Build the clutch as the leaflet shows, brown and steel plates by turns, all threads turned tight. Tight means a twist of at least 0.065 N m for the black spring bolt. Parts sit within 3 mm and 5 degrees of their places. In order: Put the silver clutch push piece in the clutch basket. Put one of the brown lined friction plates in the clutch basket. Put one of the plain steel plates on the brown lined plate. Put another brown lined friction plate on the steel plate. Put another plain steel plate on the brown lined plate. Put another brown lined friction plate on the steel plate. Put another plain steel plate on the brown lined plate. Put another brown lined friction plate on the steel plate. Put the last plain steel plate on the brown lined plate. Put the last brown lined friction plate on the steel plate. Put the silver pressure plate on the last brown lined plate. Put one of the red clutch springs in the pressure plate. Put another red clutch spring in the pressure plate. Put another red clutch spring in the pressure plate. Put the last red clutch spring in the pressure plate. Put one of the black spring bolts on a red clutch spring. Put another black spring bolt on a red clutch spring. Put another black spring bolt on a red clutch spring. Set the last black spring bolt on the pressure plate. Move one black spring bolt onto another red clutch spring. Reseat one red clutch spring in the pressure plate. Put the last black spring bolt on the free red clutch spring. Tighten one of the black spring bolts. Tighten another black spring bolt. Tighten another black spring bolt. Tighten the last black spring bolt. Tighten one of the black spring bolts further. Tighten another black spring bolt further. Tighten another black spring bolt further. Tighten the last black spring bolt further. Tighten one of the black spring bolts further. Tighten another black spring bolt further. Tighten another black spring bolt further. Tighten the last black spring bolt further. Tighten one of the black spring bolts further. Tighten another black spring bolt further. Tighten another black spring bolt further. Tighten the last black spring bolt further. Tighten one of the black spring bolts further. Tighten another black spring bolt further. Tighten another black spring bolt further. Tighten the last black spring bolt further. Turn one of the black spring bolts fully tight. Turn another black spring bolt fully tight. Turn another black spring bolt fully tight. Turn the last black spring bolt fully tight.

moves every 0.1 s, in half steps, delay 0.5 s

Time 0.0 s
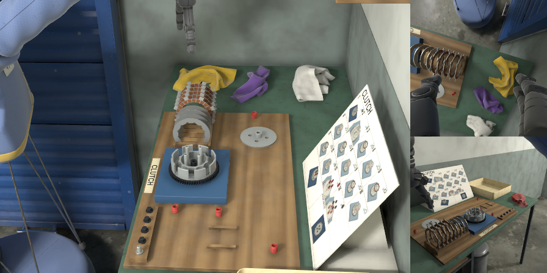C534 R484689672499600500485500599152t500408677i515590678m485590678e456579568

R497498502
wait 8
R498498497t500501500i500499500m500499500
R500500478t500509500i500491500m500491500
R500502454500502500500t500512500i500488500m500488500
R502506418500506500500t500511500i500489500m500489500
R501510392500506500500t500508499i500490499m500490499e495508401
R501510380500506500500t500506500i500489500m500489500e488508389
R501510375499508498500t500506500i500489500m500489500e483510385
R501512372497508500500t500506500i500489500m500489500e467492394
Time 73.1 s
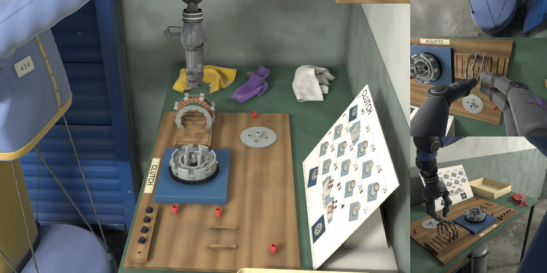C534 R489710635498598479508521597006t500485676i515514678m485514678e456585557

hold
hold
R499482498t500498500i500502500m500502500e486478500
R496470488503500500500t500497500i500503500m500503500e477468484
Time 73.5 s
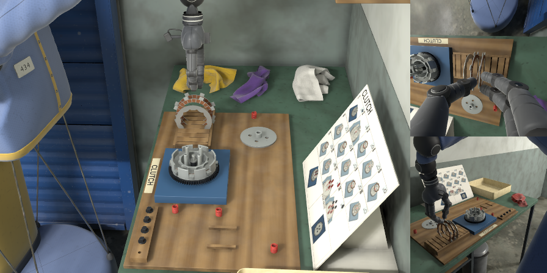C534 R489711635498598479508521597006t500485676i515514678m485514678e454583559

R496470452510500500500e473480423
R498482413516500499500
R500492388520500498500
R499498386523498498500e459526329
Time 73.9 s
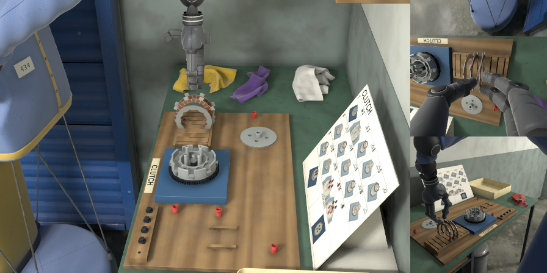C534 R490711634498598479508521598007t500485676i515514678m485514678e453582559

R497502390522498500500e450530337
R496502396520500498500e444536346
R496502393520500498500e435544348
R498504389522500500500e427548353
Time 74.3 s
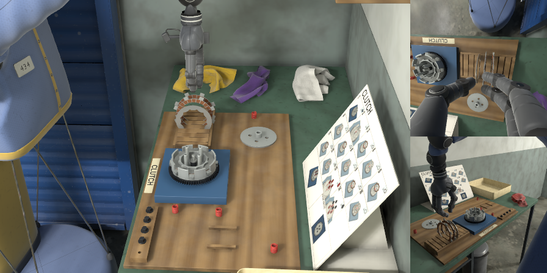C534 R489706620499599489508511599012t500482676i515517678m485517678e447580536

R497508387520500501500e422554360
R498510385522500500500e413560365
R497510387520500498500e410562375
R498510396519500499500e416560393
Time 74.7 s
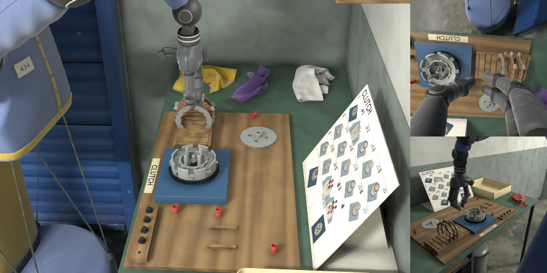C534 R489707597501600505507495600012t500482676i515517678m485517678e434587503

R498512409516500499500e425556413
R498518421514500500500e435550431
R497520436512498499500
R499532457509500499500
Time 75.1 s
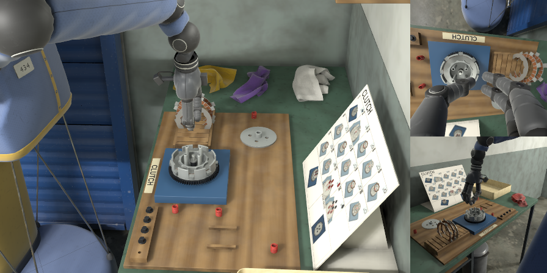C534 R488710573501598521507479597012t500482676i515517678m485517678e416598476

R501542473504500499500
R499540488
R499528498
R498514504
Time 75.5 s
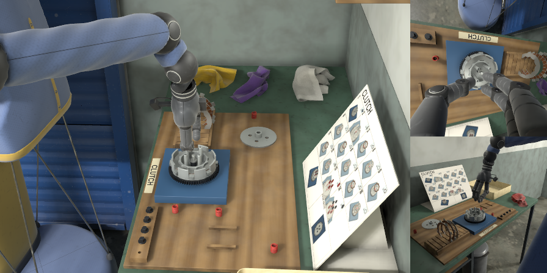C534 R488713556502595532506468594012t500482676i515517678m485517678e402608461

R498504504
hold
hold
hold
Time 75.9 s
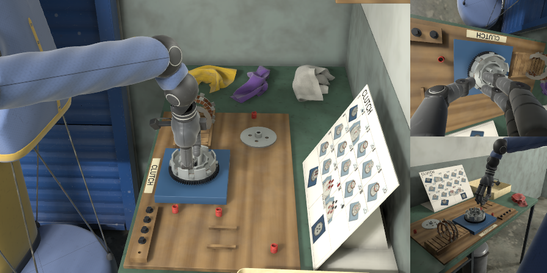C534 R488722552502594534506466594012t500482676i515517678m485517678e401614457

R500500503
R500504503
R500508503e500504497
R498510501e500504497
R497510502500502500500e500506497
R498510504
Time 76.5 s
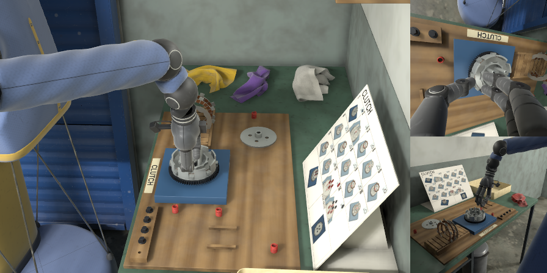C534 R488723553502594534506466594012t500482676i515517678m485517678e402615457

R500508503
R500508503
R500508503
R500510503
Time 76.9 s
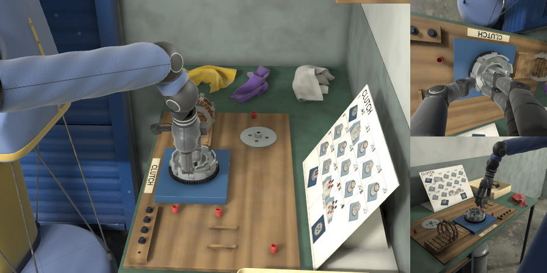C534 R488725552502594534506466594012t500482676i515517678m485517678e402615457

R500510503
R498510504
R498508504
R500504503
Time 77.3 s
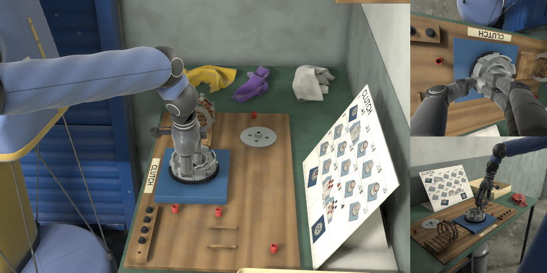C534 R488727553502594534507466594012t500482676i515517678m485517678e403616457

hold
hold
hold
R498478504497502500500
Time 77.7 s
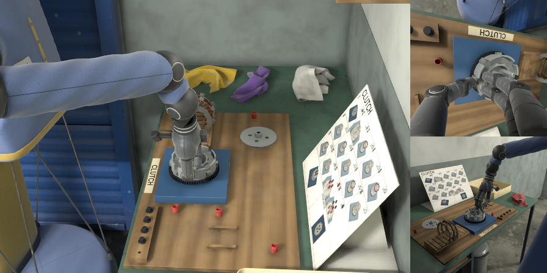C534 R488730553502594534507466594012t500482676i515517678m485517678e404618457

R497456507
R497426517494500499500e494456516
R496410532494500502500t500502500i500497500m500497500e501444526
R493416566498500501500t500504499i500497499m500496499e515458529
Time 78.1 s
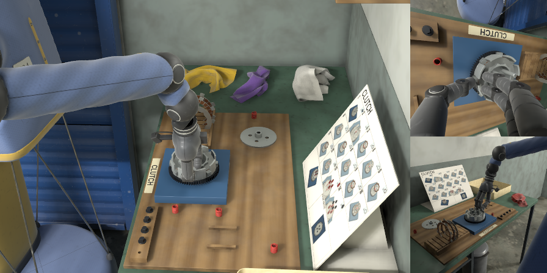C534 R488730553502594534507466594012t500482676i515517678m485517678e404618457

R491438599506500501500t500502500i500498500m500498500e527480525
R490458615507500500500t500505499i500496499m500496499e539484531
R493466619t500500501i500500501m500500501e550478543
R495472625496500501500t500503499i500498499m500497499e568462570
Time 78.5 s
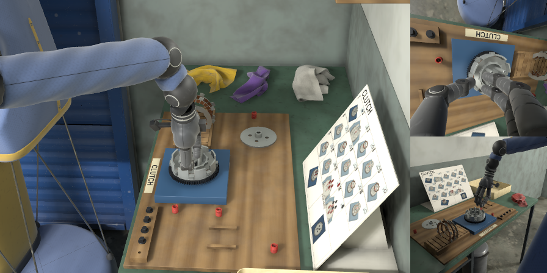C534 R488718556503595531508469595011t500482676i515516678m485516678e403610460

R496478627487500502500t500498501i500501501m500502501e586456596
R499486618480500502500m500501500e596462609
R502494601477500502500
R502498591474498501500
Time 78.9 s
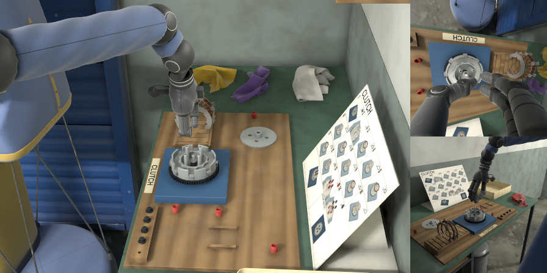C534 R486707577503594534508466594003t500487676i515513677m485512678e411604468

R502498587474498501500
R502500587471500501500e563452649
R502502584471500501500e554456655
R504502583471500501500e548462659
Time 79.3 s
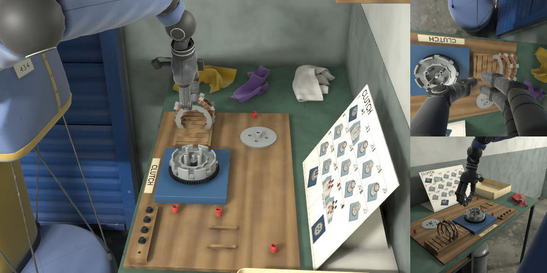C534 R487705600501598521508479597006t500485677i515514678m485514678e430594491

R506502581471500501500e545476659
R503508578474500501500
R501516568477500502500e522484640
R502522548484500501500e507482612
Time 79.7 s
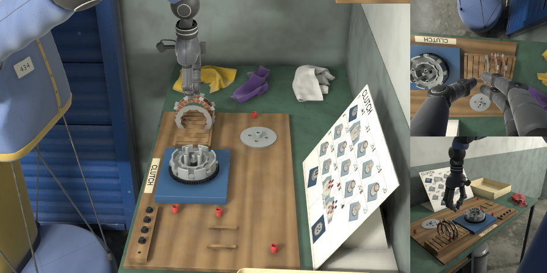C534 R488705617500600501508499600006t500485677i515514678m485514678e444584521

R500522524e504494561
R499518508499500498500e508508519
R501508502
hold
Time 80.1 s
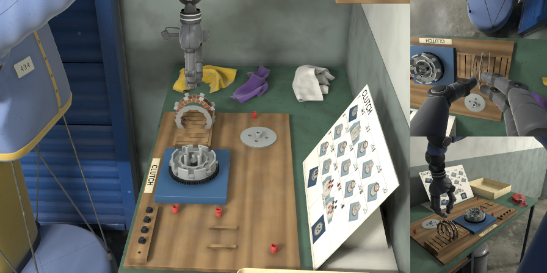C534 R489708632498598483508517598006t500485677i515514678m485514678e451580553

R497500502500500500500
R497498502
hold
hold
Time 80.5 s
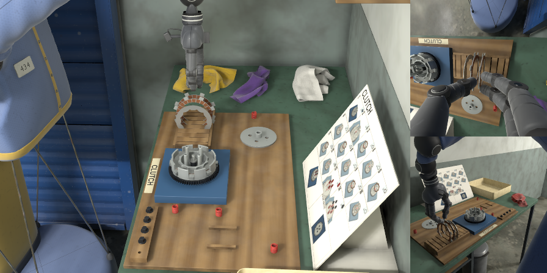C534 R489711635498598479508521598006t500485677i515514678m485514678e452579561

hold
hold
hold
R498500501
hold
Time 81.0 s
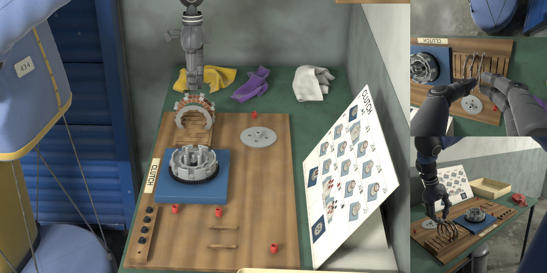C534 R489711635498598479508521598006t500485677i515514678m485514678e452579561

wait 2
R498512501
R497526500
R498532501
R498528504
R498524504
R497520502t500504500i500495500m500496500
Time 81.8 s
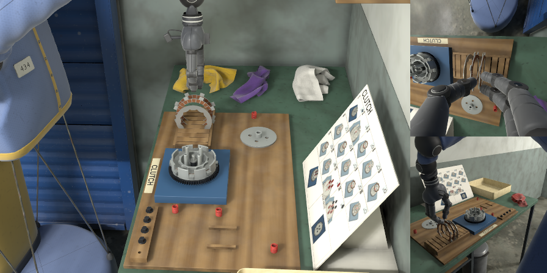C534 R489712635498598479508521598006t500485677i515514678m485514678e452580561

R497510500t500505500m500495500
R499502498t500505500i500494500m500495500
Rt500501500i500499500m500499500
R498496501502500499500t500508496i500494497m500495497
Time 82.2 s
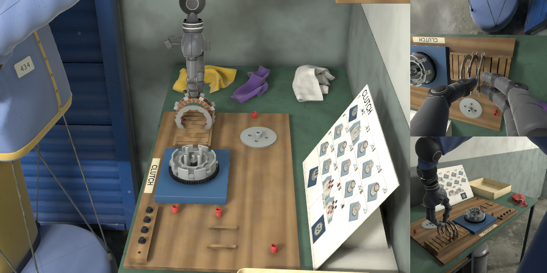C534 R489718635498598479508521598006t500485677i515514678m485514678e455584561

R499486498512500499500t500515493i500489495m500490495
R499472496523500498500t500519490i500485493m500485493e487502412
R500458493528500498500m500486494e479502393
R497448495528500498500t500518491i500485493m500485494e474500396
